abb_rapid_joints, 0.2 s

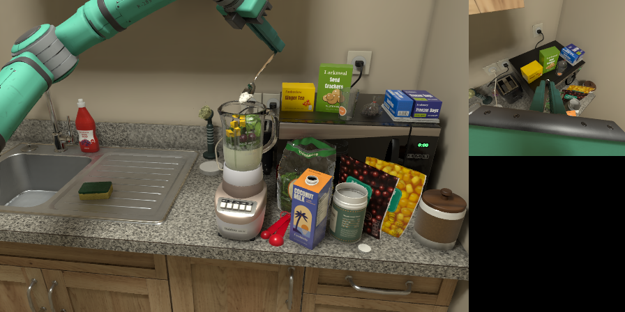R joints -7 110 66 85 -78 -75 -37, 671 -479 488, 53 -55 -65, -72 -69 0, 12. Camera -260 -494 618, 90 12 -43, 13 -99 -1
MoveAbsJ [-6.8,109.6,65.6,84.6,-78.3,-75.2,-37.2], vmax, fine, tool0;
g_MoveTo 11.9;

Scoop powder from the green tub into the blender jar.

MoveAbsJ [-12.2,107.2,63.6,95.2,-71.2,-69.7,-43.7], vmax, fine, tool0;
g_MoveTo 0.0;
